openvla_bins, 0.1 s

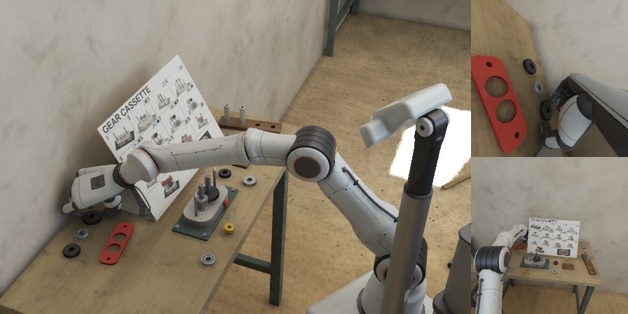R -388 157 1807, -19 47 86, -97 6 -24, 33, tips 21 29 160, 22 104 162, 9 62 105, -14 57 94, -30 56 85. Base. Camera 1246, -1 -79 -62

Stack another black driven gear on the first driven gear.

128 129 129 128 128 128 49 128 129 127 128 127 128 128 128 128 128 128 128 128 128 128 128 128 128
